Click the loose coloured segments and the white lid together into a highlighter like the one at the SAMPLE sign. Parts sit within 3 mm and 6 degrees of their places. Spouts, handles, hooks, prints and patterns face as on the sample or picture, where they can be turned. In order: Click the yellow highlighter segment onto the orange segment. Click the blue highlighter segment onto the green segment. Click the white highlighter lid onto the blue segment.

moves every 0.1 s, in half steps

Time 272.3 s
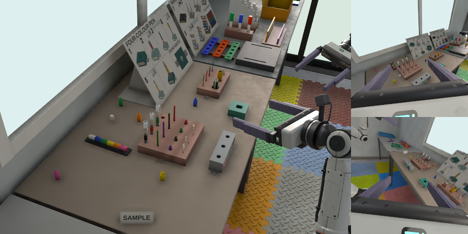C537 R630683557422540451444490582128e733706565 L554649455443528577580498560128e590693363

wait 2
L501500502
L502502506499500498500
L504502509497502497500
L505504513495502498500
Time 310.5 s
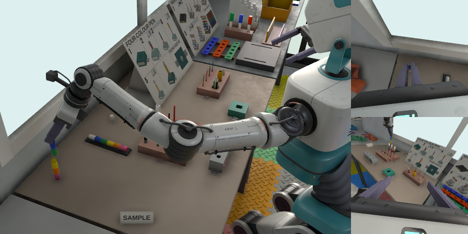C537 R612683609410540481475490596128e712706582 L408688466447585503505500600010e506652429

L490518487
L497518497
L500518500
L500516500
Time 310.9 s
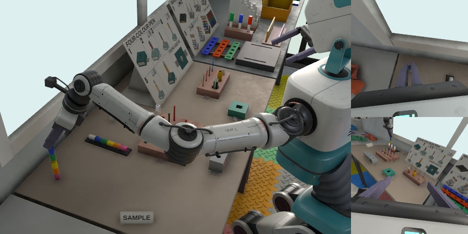C537 R612683609410540481475490596128e712706582 L407692465447585502505500600010e507654428

L500516500
L500520500
L499522498499500498500
L500530494498498494500
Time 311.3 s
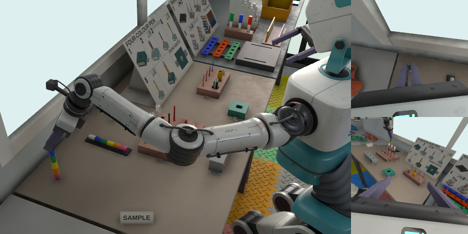C537 R613683609410540481475490596128e712706582 L407693465446584503505500600010e507654427

hold
L499528492
L499528492498500494500
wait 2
L500514496499500496500
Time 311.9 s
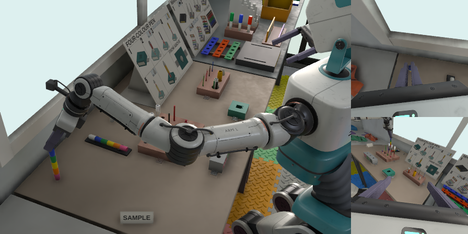C537 R613683609410540481475490596128e712706582 L407694465446584502505500600010e507654427

L501502497499500498500
L499494498
L500486500
L501480502
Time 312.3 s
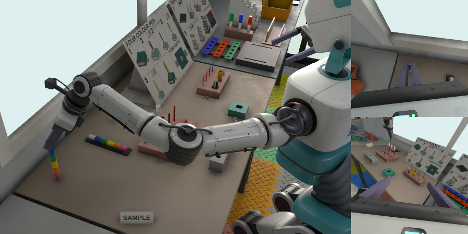C537 R612683609410540481475490596128e712706582 L407692465447585502505500600010e506654428

L500482500
L500490500
hold
L500498500501500502500
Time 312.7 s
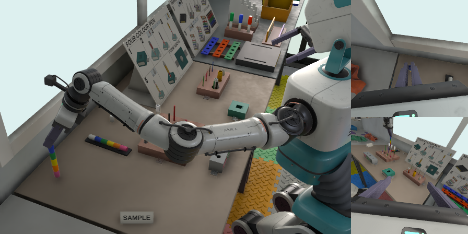C537 R612683609410540481475490596128e712706582 L407690465447585502505500600010e506653428

hold
L500500500
hold
hold
L500508500
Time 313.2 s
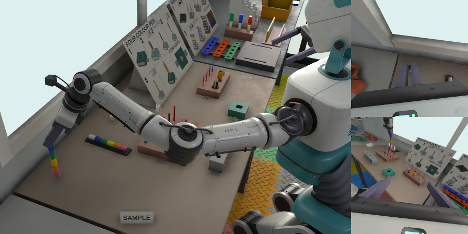C537 R612683609410540481475490596128e712706582 L407690465446584502505500600010e507654428

L500516500
L500518500
L500516500500500500530
L500510500
